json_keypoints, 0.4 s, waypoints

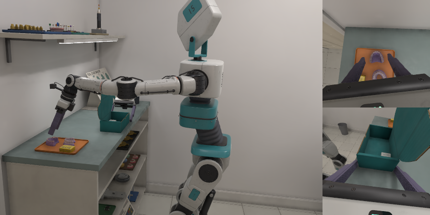R 548 -135 20, -11 82 -56, 99 13 0, 128. L 704 354 79, 38 12 -92, 30 -95 0, 79. Base. Camera -103 1579 547, 21 -95 -24, -97 -23 4
{"right": {"points": [561.1, -233.3, 86.6, 475.1, -143.9, 19.8, 621.7, -125.3, 19.5]}, "left": {"points": [658.6, 338.9, 189.5, 718.8, 306.6, 79.2, 689.2, 400.7, 79.6]}, "base": [0.0, 0.0, 0.000]}

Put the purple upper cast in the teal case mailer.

{"right": {"points": [561.0, -233.1, 86.9, 474.9, -143.8, 20.0, 621.6, -125.0, 19.7]}, "left": {"points": [660.6, 342.6, 133.8, 717.5, 303.7, 23.9, 699.0, 400.6, 24.3]}, "base": [0.1, 0.0, 0.000]}
